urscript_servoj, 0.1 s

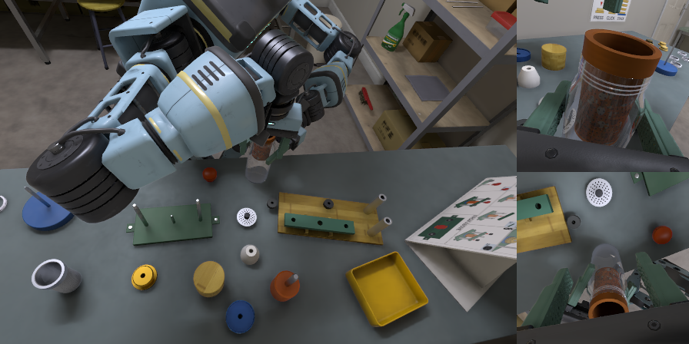R joints 145 75 -84 135 -66 105 -49, 338 -316 209, 0 -1 -100, -93 -38 0, 69. L joints 104 4 -93 101 -54 14 -56, 316 -256 126, -32 -94 -15, -95 32 0, 66. Torso joints 329. Base. Camera 426 -653 638, -14 54 -83, 90 42 13
servoj([2.5238, 1.3082, -1.4729, 2.3555, -1.1544, 1.8325, -0.8495]) # right
rq_move(94) # right
servoj([1.8086, 0.0742, -1.6283, 1.7602, -0.9375, 0.2389, -0.9860]) # left
rq_move(102) # left
set_torso([0.329])
set_base([0.000, 0.000, 0.0000])

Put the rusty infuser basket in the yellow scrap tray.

servoj([2.5421, 1.1769, -1.4146, 2.3744, -1.0596, 1.8246, -0.8559]) # right
servoj([1.8067, 0.0745, -1.6273, 1.7603, -0.9376, 0.2392, -0.9872]) # left
rq_move(127) # left
